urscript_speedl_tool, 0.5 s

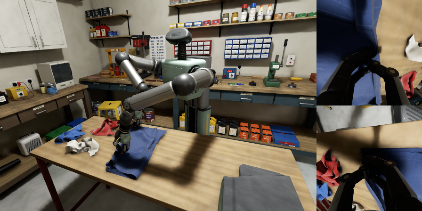R -216 590 1103, -31 94 14, 86 34 -38, 0, tips 0 1 140, 23 -6 140, 0 15 148, -23 -5 141. L -257 587 795, -32 94 12, -88 -35 32, 0, tips 0 -1 139, 23 3 141, 0 -16 148, -23 3 141. Base. Camera 1463, -2 37 93, 100 5 0

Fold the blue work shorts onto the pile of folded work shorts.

speedl(in_tool([-0.003, 0.007, -0.087, -0.14, 0.01, 0.01]), a=5) # right
rq_move(255) # right
set_thumb([0.000, 0.003, -0.001]) # right
set_index([0.000, -0.002, 0.000]) # right
set_middle([0.000, 0.000, 0.000]) # right
set_ring([0.000, 0.000, 0.000]) # right
speedl(in_tool([0.001, 0.005, -0.058, 0.13, -0.01, 0.01]), a=5) # left
rq_move(255) # left
set_thumb([0.000, -0.002, 0.000]) # left
set_index([0.000, 0.000, 0.000]) # left
set_middle([0.000, 0.000, 0.000]) # left
set_ring([0.000, -0.001, 0.002]) # left
set_base([0.000, 0.000, 0.000])
